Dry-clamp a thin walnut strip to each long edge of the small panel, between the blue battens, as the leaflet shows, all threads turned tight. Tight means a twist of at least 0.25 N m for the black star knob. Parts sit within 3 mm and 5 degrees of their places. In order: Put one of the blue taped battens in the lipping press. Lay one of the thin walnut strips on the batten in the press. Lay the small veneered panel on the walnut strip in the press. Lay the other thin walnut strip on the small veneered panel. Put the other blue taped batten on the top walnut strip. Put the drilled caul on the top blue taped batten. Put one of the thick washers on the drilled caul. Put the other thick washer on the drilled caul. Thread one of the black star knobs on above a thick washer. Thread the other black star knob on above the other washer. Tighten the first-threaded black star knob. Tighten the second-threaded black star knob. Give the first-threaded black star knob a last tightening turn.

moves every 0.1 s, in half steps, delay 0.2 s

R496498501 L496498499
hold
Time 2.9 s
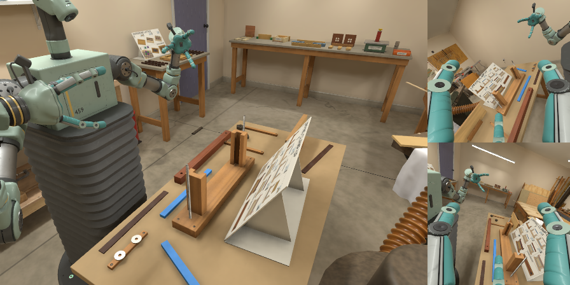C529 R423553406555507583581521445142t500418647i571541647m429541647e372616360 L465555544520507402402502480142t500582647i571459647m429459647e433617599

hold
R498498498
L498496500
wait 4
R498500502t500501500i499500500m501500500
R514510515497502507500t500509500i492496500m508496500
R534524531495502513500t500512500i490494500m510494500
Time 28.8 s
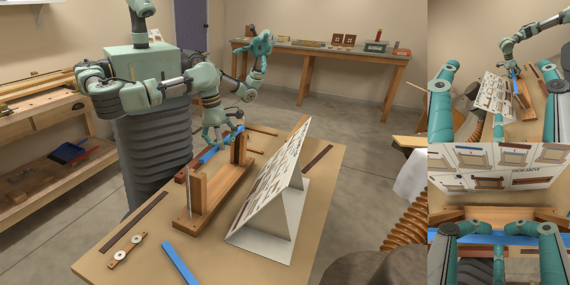C529 R506613442523597489416514447026t500478632i517509631m480511633e427564422 L539555529465507407406501535142t500582647i571459647m429459647e541617593

R497508500
R497510503
R499508504
R501504507
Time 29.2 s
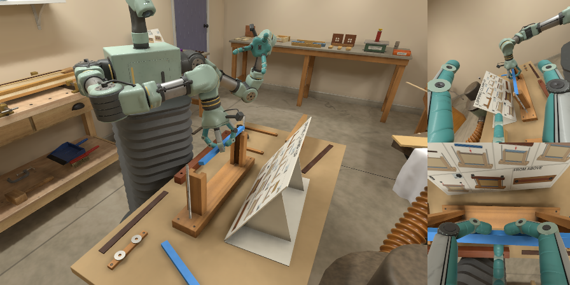C529 R506615442524597490416515447026t500478632i517509631m480511633e427566422 L539555529465507407406501535142t500582647i571459647m429459647e541617593

hold
R499500504501500499500
R497502503504500499500
R496504501506500500500
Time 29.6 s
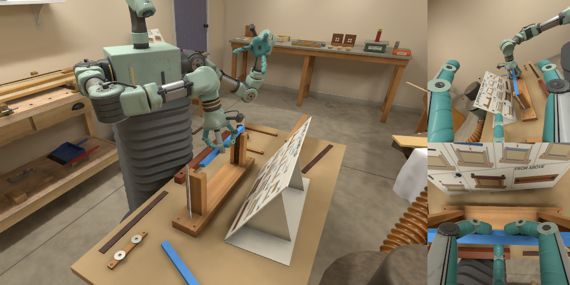C529 R506616442524597490416515448026t500478632i517509631m480511633e427566422 L539555529465507407406501535142t500582647i571459647m429459647e541617593

R494502500506500503500
R492502500507500510500
R493500499510500518500
R496502501514500525500
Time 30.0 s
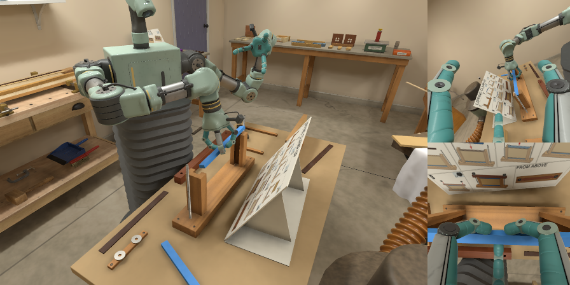C529 R506617443524597493416517448026t500478632i517509631m480511633e427568422 L539555529465507407406501535142t500582647i571459647m429459647e541617593

R499502499517500528500
R500502500517500528500
R499506499516500527500
R500506500511500523500
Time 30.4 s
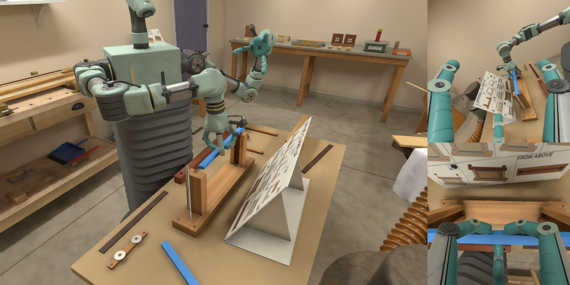C529 R506618443512599499415510449026t500478632i517509631m480511633e431566424 L539555529465507407406501535142t500582647i571459647m429459647e541617593

R499504499509500514500
hold
hold
hold
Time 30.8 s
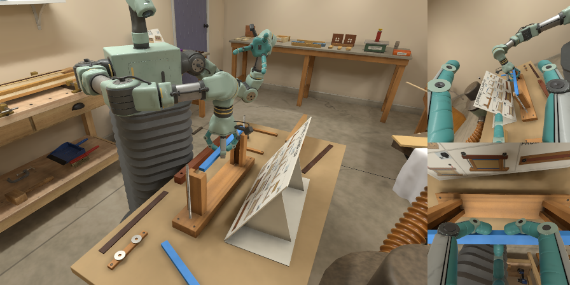C529 R506619443500600506414503449026t500478632i517509631m480511633e436564428 L539555529465507407406501535142t500582647i571459647m429459647e541617593

hold
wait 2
R499484501
R496470501
R496458501
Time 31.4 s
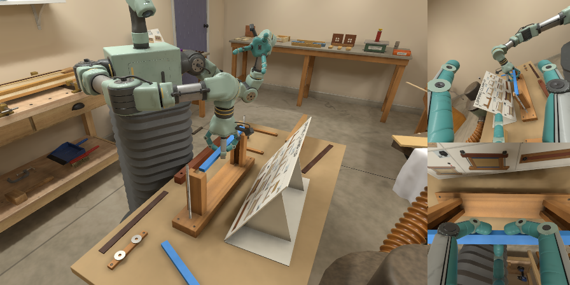C529 R506619443498600508414502449026t500478632i517509631m480511633e437564429 L539555529465507407406501535142t500582647i571459647m429459647e541617593

R496458501
R497468500
hold
hold
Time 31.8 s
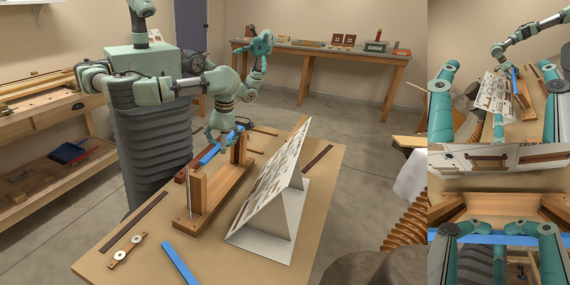C529 R506614443498600508414502449026t500478632i517509631m480511633e436560429 L539555529465507407406501535142t500582647i571459647m429459647e541617593

hold
R496496501
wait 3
R493496496496500493500
R490498490489500486500e477518480
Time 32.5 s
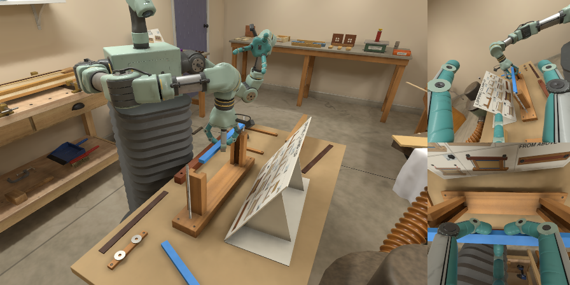C529 R506613443498600508414502449026t500478632i517509631m480511633e437559429 L539555529465507407406501535142t500582647i571459647m429459647e541617593

R483500483483500477500e458522466
R479500476479500470500
R479500476479500468500
R480498477482500470500
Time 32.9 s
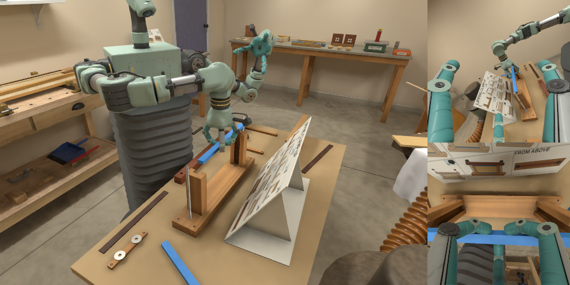C529 R505613441505600502414506449026t500478632i517509631m480511633e433561427 L539555529465507407406501535142t500582647i571459647m429459647e541617593

R484498484484500476500
R489498489487500482500
R492498494
hold
